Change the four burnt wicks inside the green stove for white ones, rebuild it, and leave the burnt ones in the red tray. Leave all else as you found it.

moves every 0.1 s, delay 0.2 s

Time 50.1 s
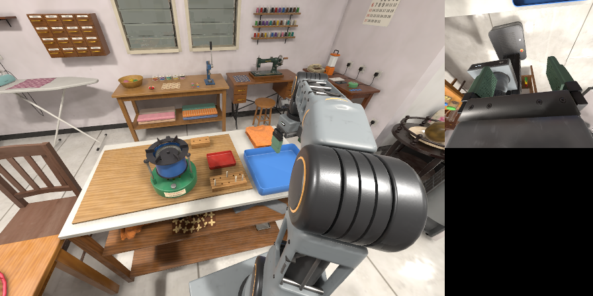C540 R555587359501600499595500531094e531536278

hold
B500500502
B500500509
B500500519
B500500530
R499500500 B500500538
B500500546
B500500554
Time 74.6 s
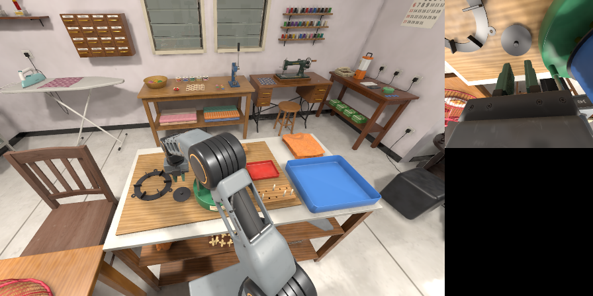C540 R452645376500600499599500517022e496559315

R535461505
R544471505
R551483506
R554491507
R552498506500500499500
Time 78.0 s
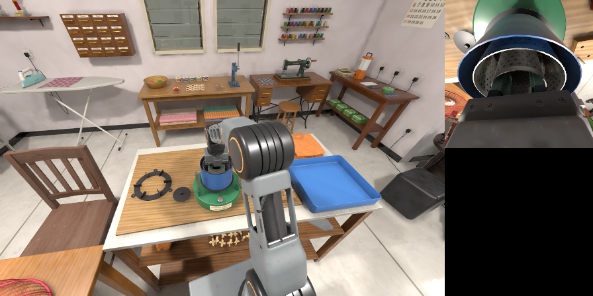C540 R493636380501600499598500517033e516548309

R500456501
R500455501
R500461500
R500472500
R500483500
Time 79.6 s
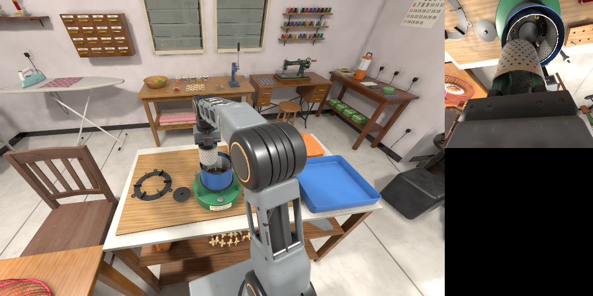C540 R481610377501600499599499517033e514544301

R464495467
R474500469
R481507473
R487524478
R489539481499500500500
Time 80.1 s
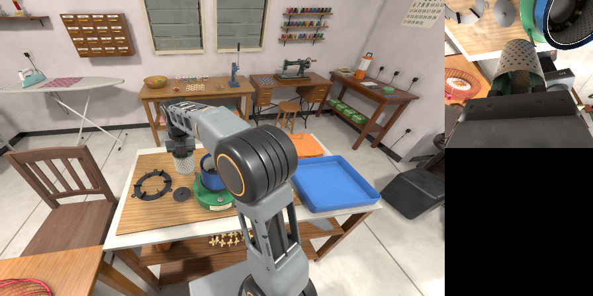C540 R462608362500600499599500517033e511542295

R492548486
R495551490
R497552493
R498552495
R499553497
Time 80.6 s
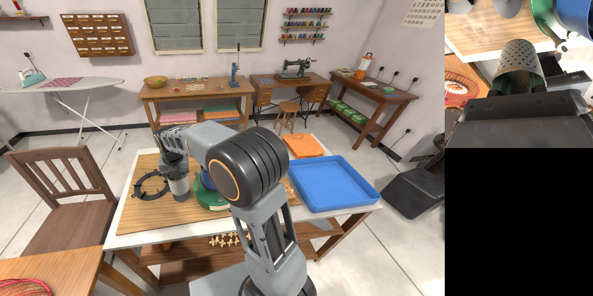C540 R458628354501600498599500517033e507544296

R499552498
R499550498
R500545498
R500535499
R500523500
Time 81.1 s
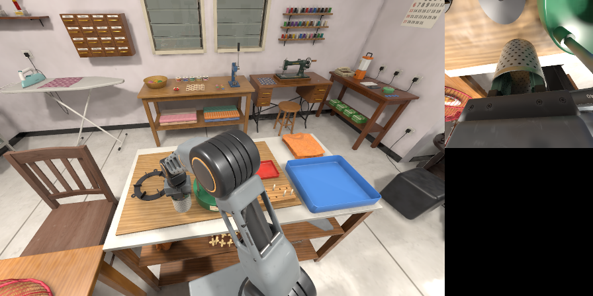C540 R457656352500600498598500517033e499551305

R500515500
R501510500
hold
R500502500
hold
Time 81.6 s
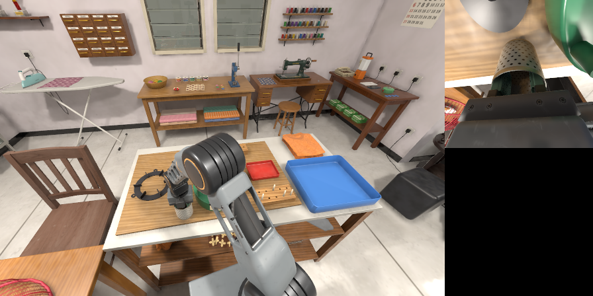C540 R457668352500600498598500517033e494556310

R500502500499500500490
hold
hold
hold
R500500500
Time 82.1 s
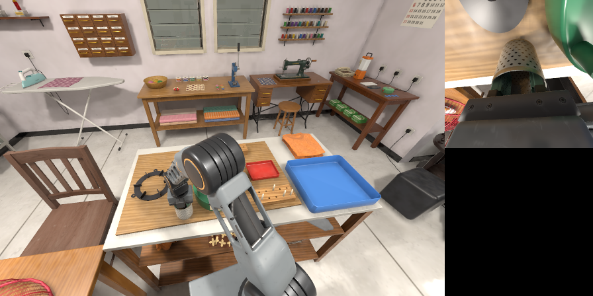C540 R457668352500600498598500517026e494556310

hold
hold
hold
R500493500
R500485500500500500540
R500473500500500500540
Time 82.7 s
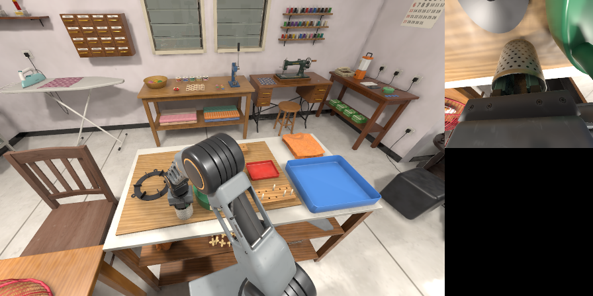C540 R457669352500600497598500517023e494556310

R500461501500500500540
R500452501500500500540
R501447501500500500537
R502445501
R504445502
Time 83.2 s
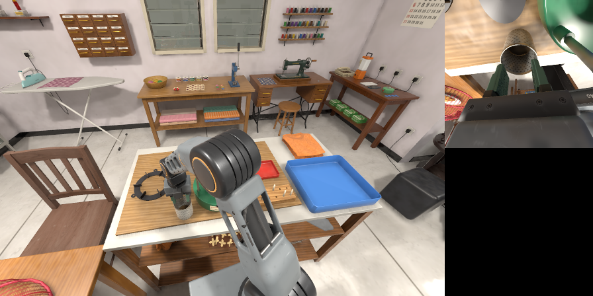C540 R457650352500600498598500517048e500550304

R506445503
R509447503
R514451505
R520458507501500500500
R526474509
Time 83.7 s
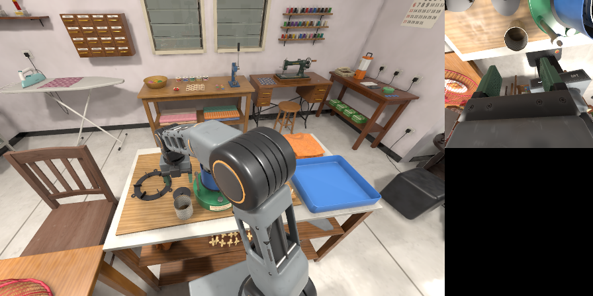C540 R460621354500600498599500517072e509542294

R532491511
R538505518
R541511526
R540513534
R535514539501500499500
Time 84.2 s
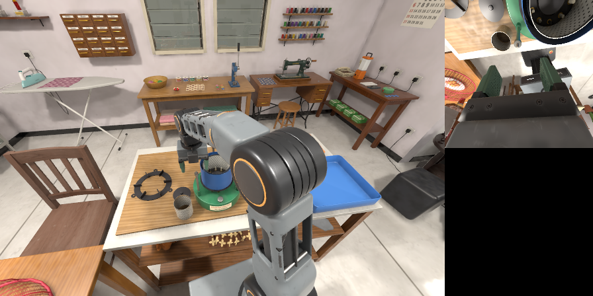C540 R479614362500600498599501517072e517540292

R528515539
R523517535
R514516524
R507513512
R502507504
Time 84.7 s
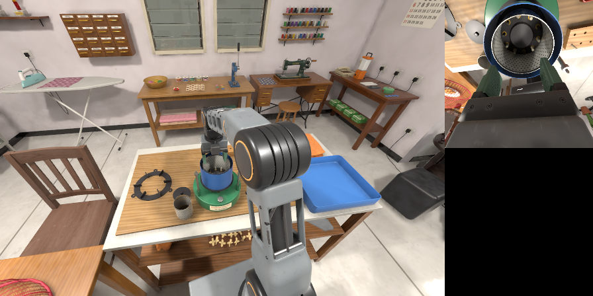C540 R493622379500600498599500517072e517544304

hold
hold
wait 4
R500505500
R499510500
R499517500
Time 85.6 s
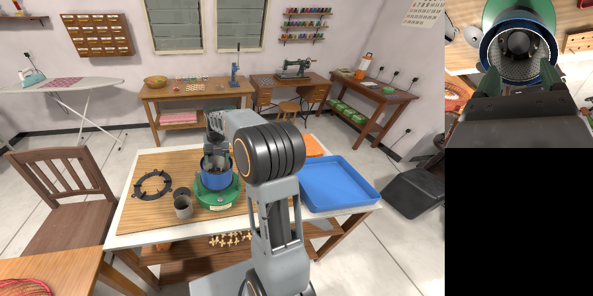C540 R493624381500600499599500517072e517545305

R500522500501500500500
R500525500
R500524500500500500517
R500519500
R501514500
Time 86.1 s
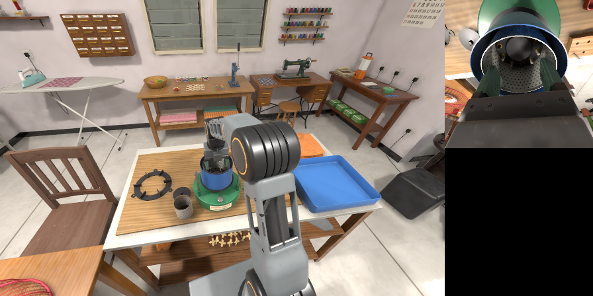C540 R493634381500600500599500517072e516547309

R500507500
hold
hold
R500500500
hold
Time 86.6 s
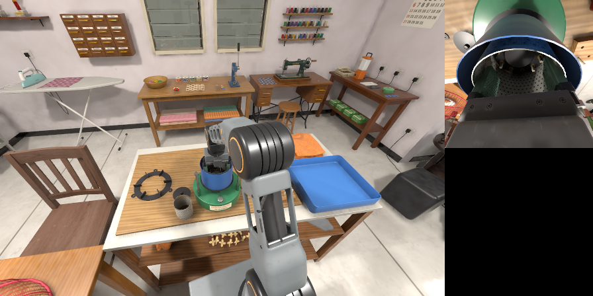C540 R493639380500600499599500517083e516548310

hold
R500495500
R500490500
R500480500
R500472500
R500461500
R500455500
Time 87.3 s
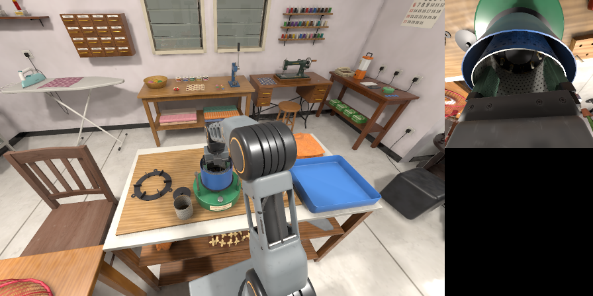C540 R493635380500600499599500517083e516547309

R500456500
R500461500
R500472501
R500482501
R500493500
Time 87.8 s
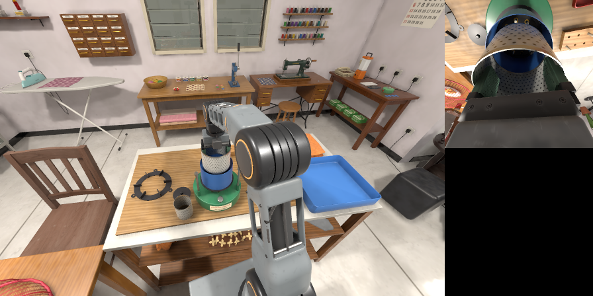C540 R493614380500600500599500517083e518544303

hold
hold
hold
R497495500
R491490499
R477489496
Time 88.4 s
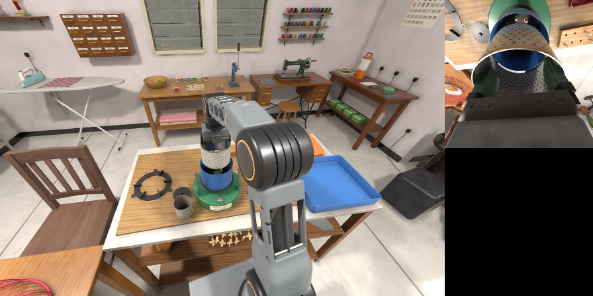C540 R493609380500600499599500517083e518543302

R464492494
R453497492
R448501491
R447503488
R448504484
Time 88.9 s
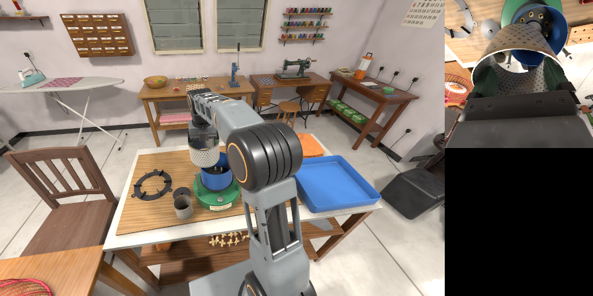C540 R479605378501600500599499517083e514544303

R450504480
R451504477
R454504474
R457506471
R463517473
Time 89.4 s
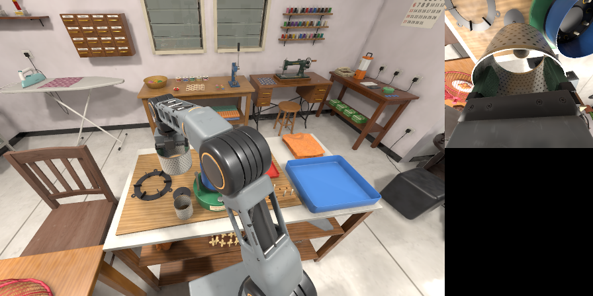C540 R449607368501600500599499517083e501549303

R469530477
R477542482
R483548487499500501500
R489552491
R492553493
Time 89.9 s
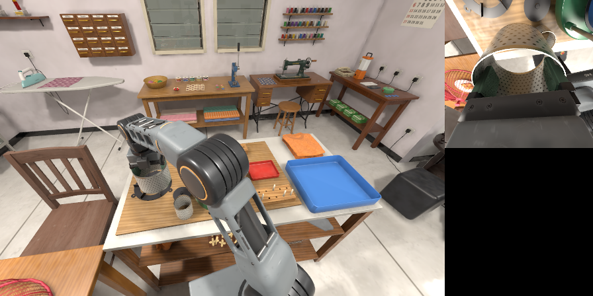C540 R433619357501600500599499517083e494551301

R495553495
R497553497
R498551498
R499547498
R500536499
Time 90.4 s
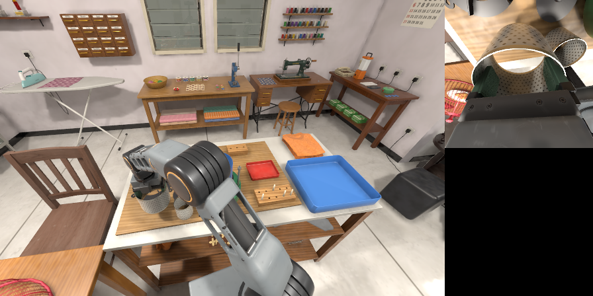C540 R429650353500600499599500517083e485561307

R501525500
R501515500
R500510500
R500504500
R500501500
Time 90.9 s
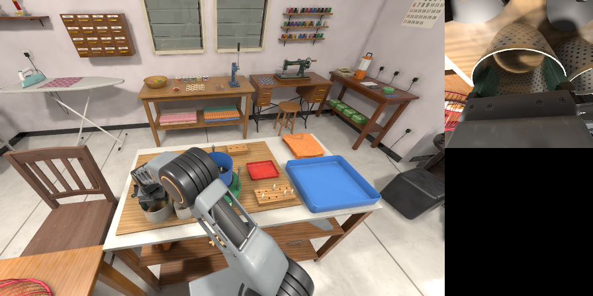C540 R429665353500600499599500517084e481566309

hold
R500501500500500500490
R500501500500500500490
R500501500500500500490
hold
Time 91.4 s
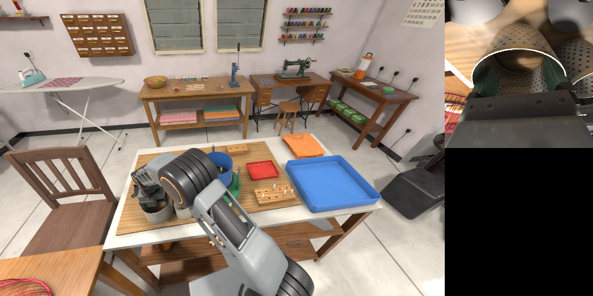C540 R428666353500600500598500517083e481566310

R501501501499500500494
hold
R500500500
hold
hold
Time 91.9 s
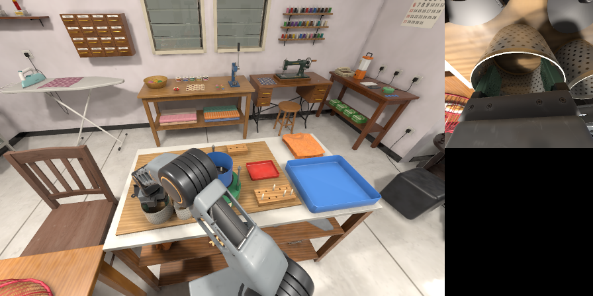C540 R429667353500600499599500517073e481567310

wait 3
R500493500
R500484500500500500460
R500471500500500500460
R501459501500500500460
R505450504
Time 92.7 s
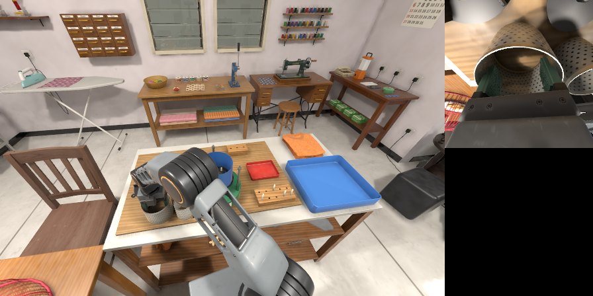C540 R429662353500600499598500517071e483564308

R510447507500500500460
R518450512500500500462
R527456517
R536465523
R542474527
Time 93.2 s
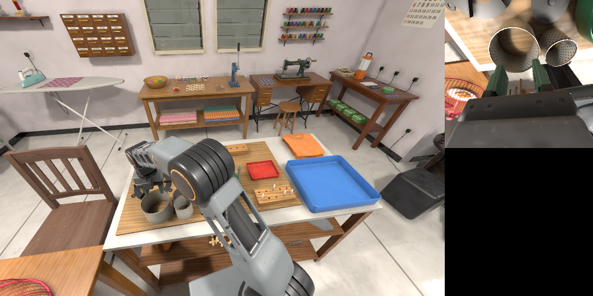C540 R434637357500600499599500517038e493553304

R546481528
R547485527
R549486525
R550487523
R551486520501500499500
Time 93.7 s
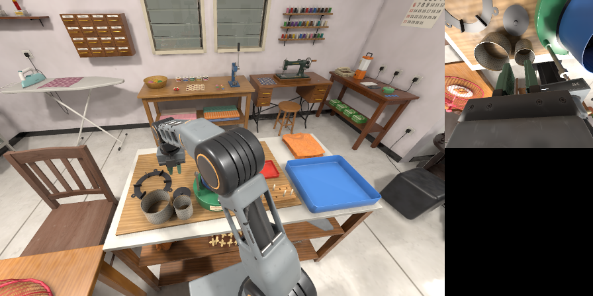C540 R457625370500600499599500517022e505548305

R552486517
R553486514
R554487512
R554489511
R553493510
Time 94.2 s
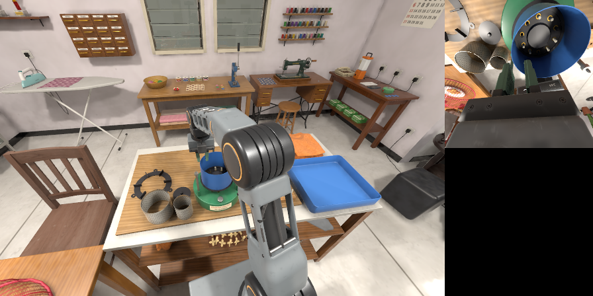C540 R482618379500600499598500517022e514545304

R548503508
R539513506
R523517504
R509515502
R502509501
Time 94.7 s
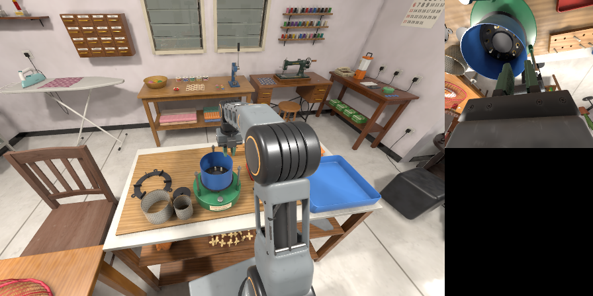C540 R508617383500600499599500517022e522544304

hold
hold
hold
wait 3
R500504499
R500509499
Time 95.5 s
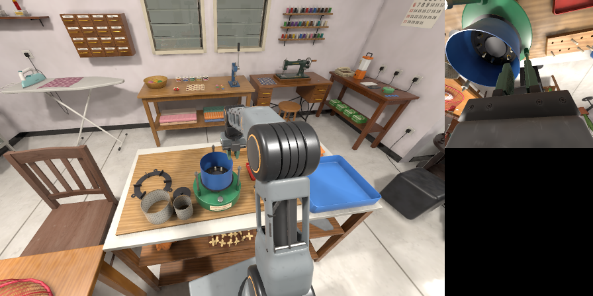C540 R510621384501600499599499517022e523544305

R500515499
R499520500
R500523500501500500500
R500522500
R500517499
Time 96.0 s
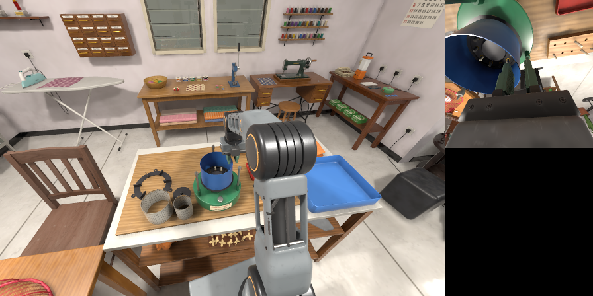C540 R510630383501600500598499517022e523546307

R500511500
hold
hold
R500500500500500500478
hold
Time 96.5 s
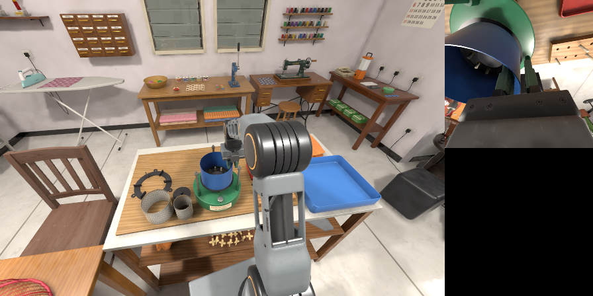C540 R510635383501600500598499517022e522547309

hold
hold
hold
hold
hold
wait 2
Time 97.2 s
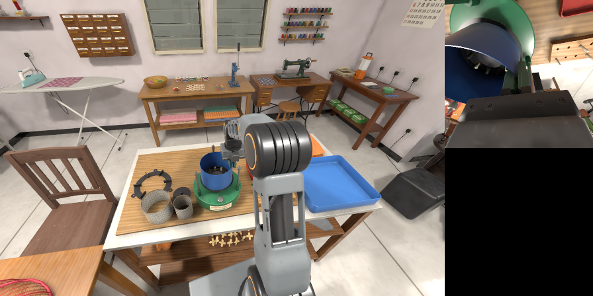C540 R510635383501600500598499517004e522547309

hold
R500496500
R500490500
R500481500
R500472500
R500462500
R500455500
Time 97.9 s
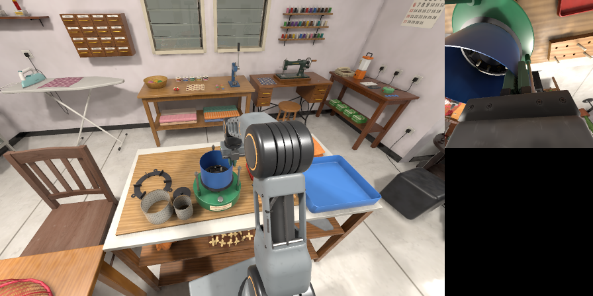C540 R510631383501600500598499517004e522546308

R499456500
R499461501
R500472501
R500482500
R500492500
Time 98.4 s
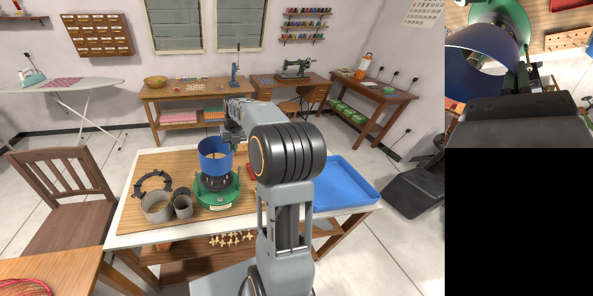C540 R510610384501600500599499517004e523543302

hold
R500500500
hold
R500499500
R497495502500500501500
R493491505
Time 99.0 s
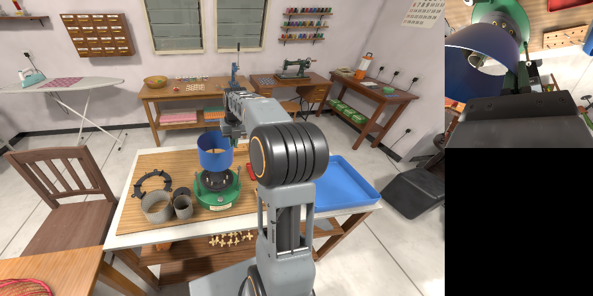C540 R510606384501600500599499517004e523542301

R482490512
R470492519
R460497526
R456502529
R456508529
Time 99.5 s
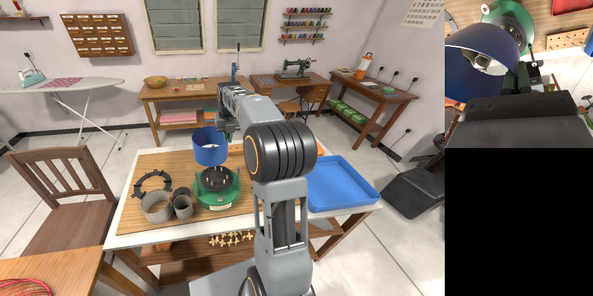C540 R503602388501600500599499517004e521545306

R457513528500500501500
R460523526
R466533523
R473542518
R479547514
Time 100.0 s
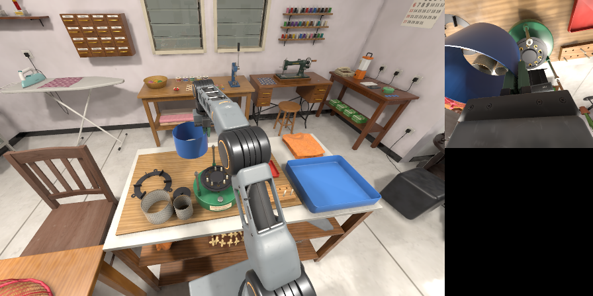C540 R481607403501600500599499517004e509561324

R484551510
R489553508500501501500
R493553506
R495554504
R497551502
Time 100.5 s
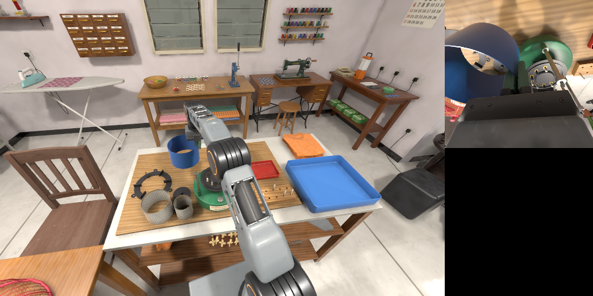C540 R470632410501600500599499516004e502576333

R498546501501500500500
R499535500
R500524500
R501515500
R501511500500500500518
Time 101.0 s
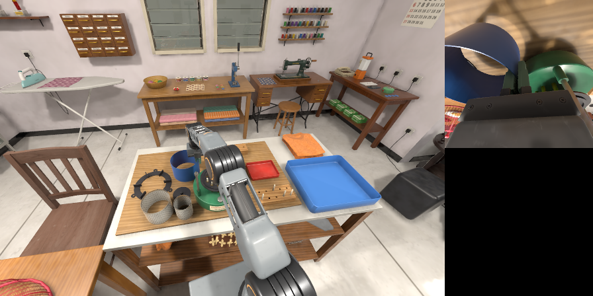C540 R468658412501600500599499516004e500585337

R500506500
hold
hold
hold
R500500499
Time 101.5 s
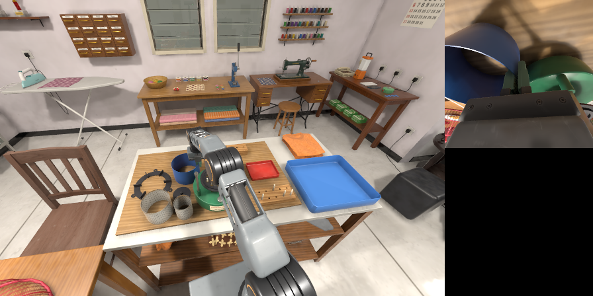C540 R468663412501600500599499516007e500587338

hold
hold
hold
R500493501
R500485501500500500493
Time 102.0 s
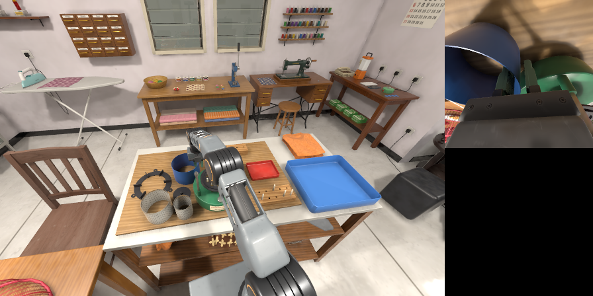C540 R468663412501600500599499516022e500587338

R500471500
R501460498
R505452492
R511453485499499500500
R520462474
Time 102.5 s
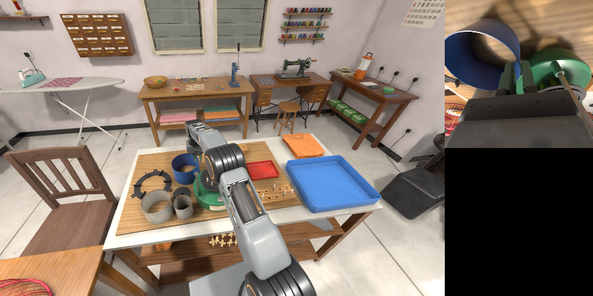C540 R468649411501600501599499516015e500582336

R526474465
R529486461
R527495464
R520502474
R512505484
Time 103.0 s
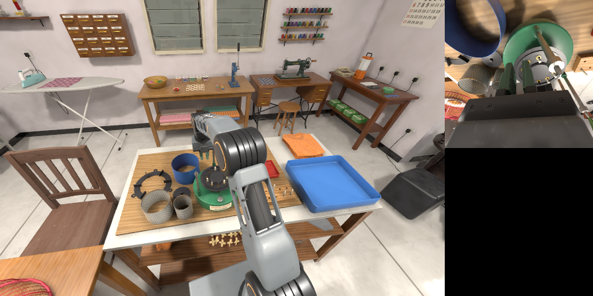C540 R480635395500600500599499517015e508560322

R505505494
hold
R500500500
hold
hold
hold
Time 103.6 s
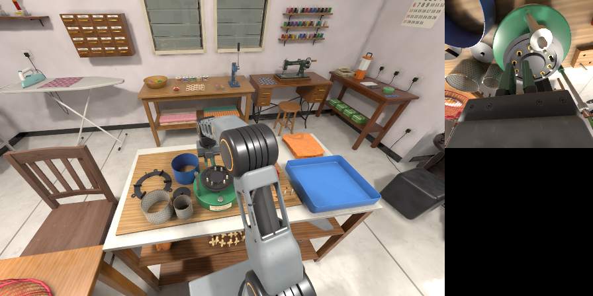C540 R484636389501600500599499517015e511554317

hold
R500504500
R500510500
R500517500
R501522501
R501522500
R500518500
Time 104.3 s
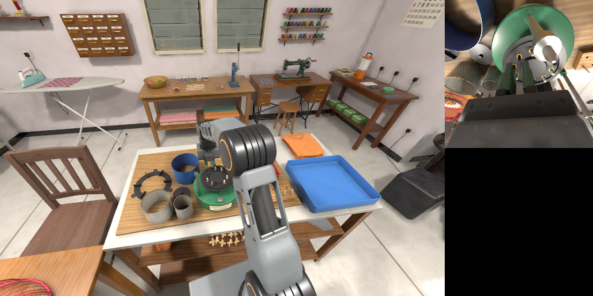C540 R484642390501600500599499517015e511555319

R500514500
R500510500
hold
R500502500
hold
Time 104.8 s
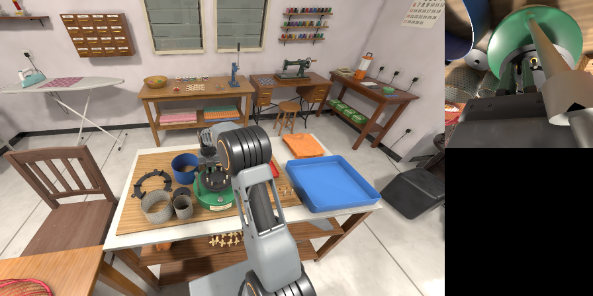C540 R485649389501600500599499517015e510558321

R500500500500499500485
R500500500
R500500500500500500500
hold
hold
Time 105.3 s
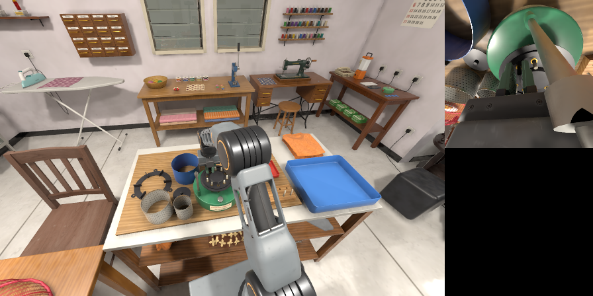C540 R484649390501600500598499518012e510558321

hold
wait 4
R500495500
R500489500
R500479500
R500473500
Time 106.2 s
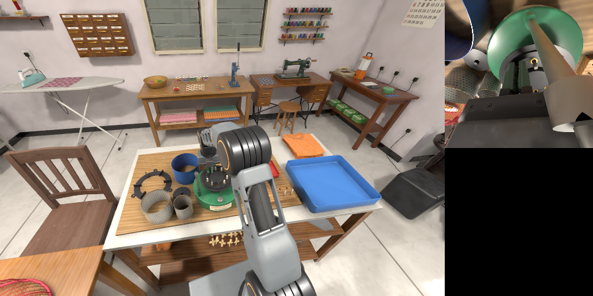C540 R485649389501600500598499517006e510557320

R500467500
R500463500
R500467500
R500479499
R500496500
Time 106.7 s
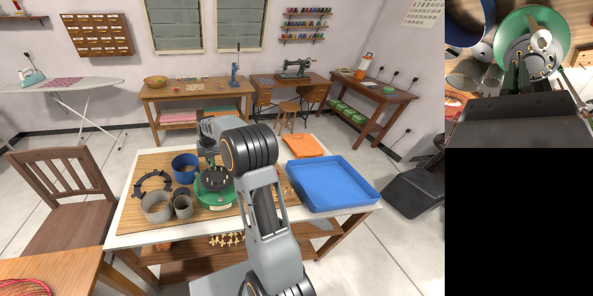C540 R484632390501600500598499517006e512553316

hold
R500502500
hold
R501500500
R505498503502500500500
R511496507504500499500
